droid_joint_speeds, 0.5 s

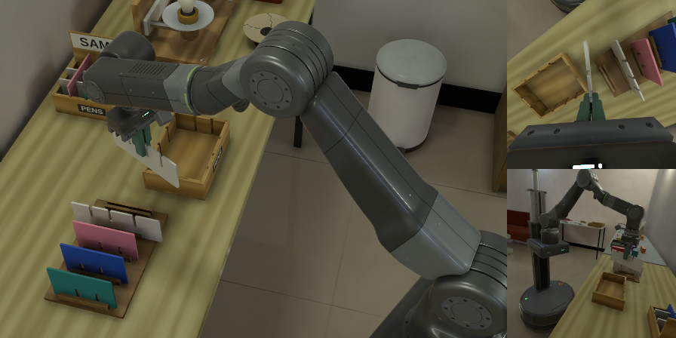R joints -14 56 51 0 73 13, 719 92 159, 0 0 -100, -1 100 0, 3. Torso joints 458. Base. Camera -44 632 1119, 44 -50 -75, -75 -66 1

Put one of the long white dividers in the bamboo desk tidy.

[0.27, -0.06, 0.11, 0.01, -0.05, 1.17, 1.00, 0.000, 0.000, 0.000, 0.000]
